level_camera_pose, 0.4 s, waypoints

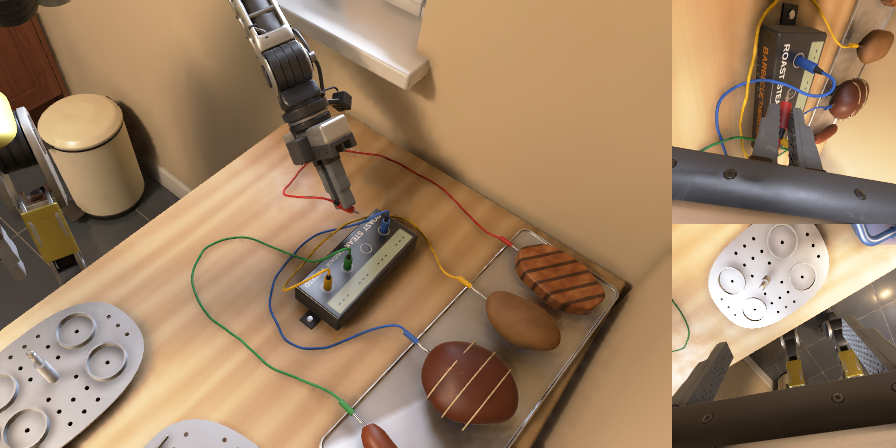R -364 508 282, 0 100 0, -87 0 -50, 110. L 49 631 525, 43 72 -55, 52 -69 -50, 10. Base. Camera 718, 5 80 60, 100 -6 0
R409627321500600500413500450110 L512658381543572445552431450010 B500500500

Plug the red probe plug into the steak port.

L517652375538573443590457504000
